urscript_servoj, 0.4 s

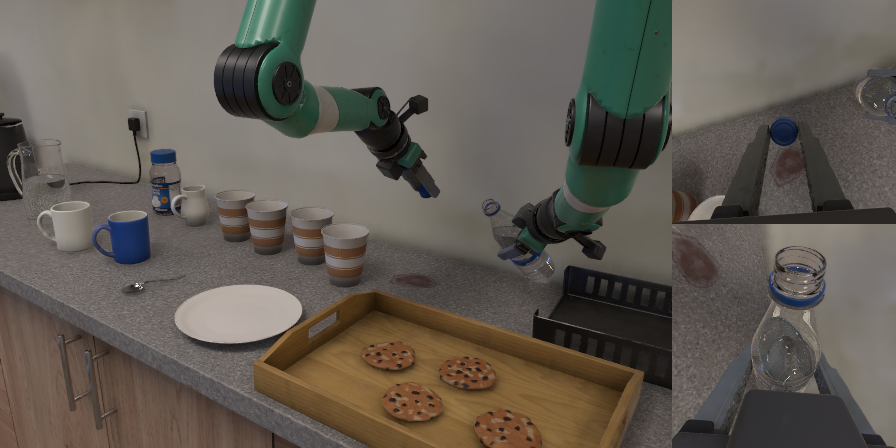R joints -31 6 55 83 -17 -144, 348 90 113, 55 67 -51, 73 -9 67, 58. L joints 11 -35 120 7 -36 162, 263 233 198, 75 7 -66, 1 -99 -10, 30. Torso joints 594. Base. Camera -557 -403 472, 65 69 -32, 73 -68 0
servoj([-0.5363, 0.0986, 0.9544, 1.4447, -0.3002, -2.5158]) # right
rq_move(71) # right
servoj([0.1970, -0.6155, 2.0935, 0.1279, -0.6339, 2.8361]) # left
rq_move(161) # left
set_torso([0.594])
set_base([0.000, 0.000, 0.0000])

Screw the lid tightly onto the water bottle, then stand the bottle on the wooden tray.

servoj([-0.5366, 0.0964, 0.9584, 1.4467, -0.2986, -2.5190]) # right
rq_move(85) # right
servoj([-0.1499, -0.7042, 2.1557, 0.2228, -0.5464, 2.8282]) # left
rq_move(175) # left
set_base([0.000, 0.000, 0.0001])
